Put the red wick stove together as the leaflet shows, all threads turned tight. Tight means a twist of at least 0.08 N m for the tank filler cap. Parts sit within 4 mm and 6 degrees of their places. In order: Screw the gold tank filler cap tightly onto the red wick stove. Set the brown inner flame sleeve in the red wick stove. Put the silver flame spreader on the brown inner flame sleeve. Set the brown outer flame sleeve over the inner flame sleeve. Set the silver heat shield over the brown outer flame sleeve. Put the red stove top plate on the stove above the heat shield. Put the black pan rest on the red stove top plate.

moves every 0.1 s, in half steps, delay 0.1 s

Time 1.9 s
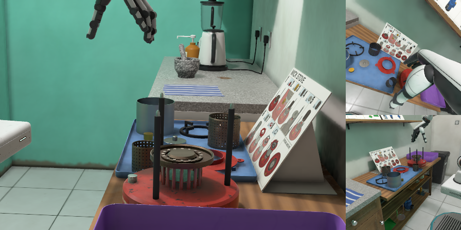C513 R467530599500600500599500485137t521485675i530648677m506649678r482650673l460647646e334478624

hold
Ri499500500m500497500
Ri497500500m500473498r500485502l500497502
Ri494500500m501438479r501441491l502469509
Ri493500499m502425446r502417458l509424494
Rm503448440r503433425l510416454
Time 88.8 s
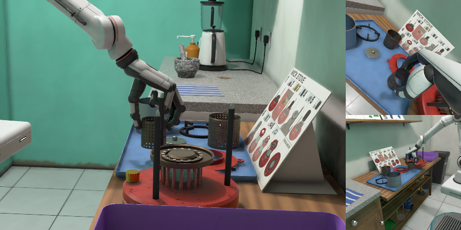C513 R493591601501600500599500517066t521522677i534609678m509608678r486560580l469559572e372480614

R548434439498522500500
R546434439498522500500
R546432439498522498500
R548432439498522498500
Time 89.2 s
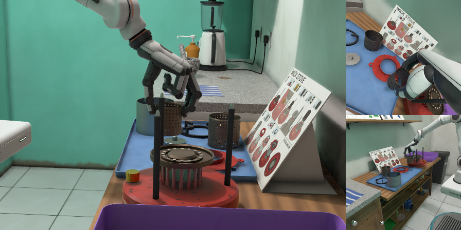C513 R503577588500600500600500501066t522522677i534609678m509609678r485561580l469559572e376481612

R548432439498520498500
R548432437498520498500
R546434437498522498500
R541436432498524498500
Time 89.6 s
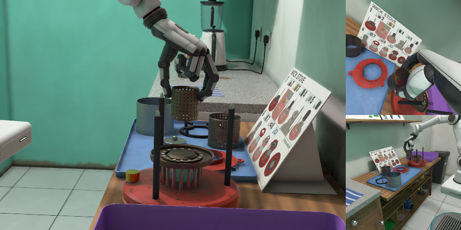C513 R513563574500600500599500485066t522522677i534609678m509609678r485561580l469559572e383484608

R529444424498524498500
R515454414498526498500
R496470407500528498500
R481488404500528498500
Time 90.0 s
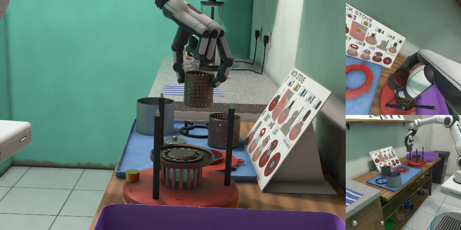C513 R520551557500600500594500466066t522522677i534609678m509609678r485561580l469559572e391489603

R469504404498526498500
R462522413498526500500
R464542425498524500500
R474558444498518500500
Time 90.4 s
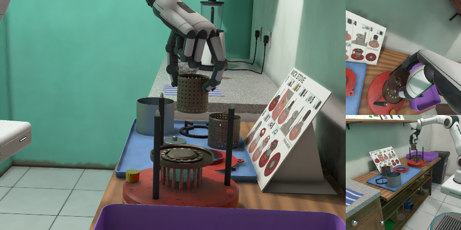C513 R514551537501600500585500447066t522522677i534609678m509608678r485561580l469559572e391491598

R484566466498512500500
R489560486496508501500
R493548497496506501500
R496530503
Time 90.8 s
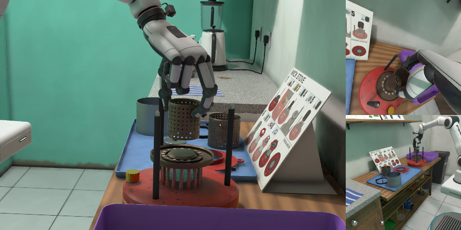C513 R510565528500600500579500439066t522522677i534609678m509609678r485561580l469559572e391491596

R498516502
R498506500
R498502500
hold
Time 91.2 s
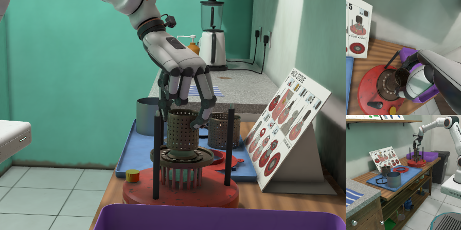C513 R510569528500600499578499438066t522522677i534609678m509608678r485561580l469559572e392492596

hold
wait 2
R498500502
R496502503
R496504503
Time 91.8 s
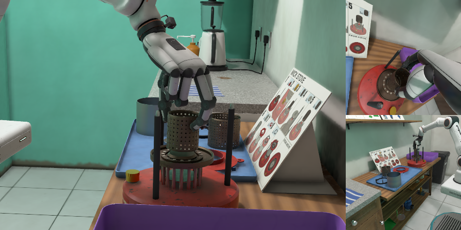C513 R510570528500600499578499438066t522522677i534609678m509609678r485561580l469559572e392492596

R496506501
R498508500
R498508500
R498508500
